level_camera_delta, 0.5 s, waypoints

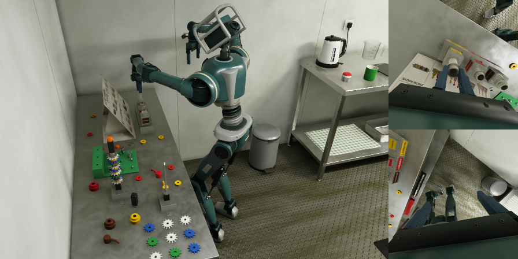R -7 805 2019, 0 100 0, 49 0 87, 110. L -357 969 1904, 0 100 0, 47 0 -88, 24. Base. Camera 1157, 0 56 83, 100 0 0

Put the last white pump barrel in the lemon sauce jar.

L500513500500500500495
